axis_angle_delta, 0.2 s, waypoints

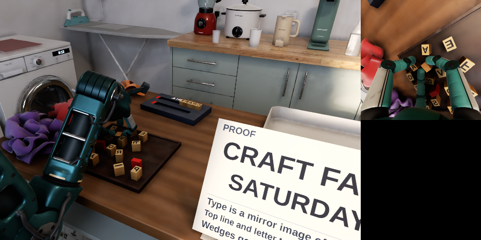R 489 81 36, 37 21 -91, -79 -45 -42, 26, tips 0 -22 153, 18 11 153, -18 11 153. Base. Camera 1 -355 406, 79 39 -47, 45 -89 2

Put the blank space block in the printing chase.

position: 0.0 0.0 -0.3; gripper: 2.7; thumb: 0.0 0.0 0.0; index: 0.0 0.0 0.0; middle: 0.0 0.1 0.0
base: 0.0 0.0 0.0
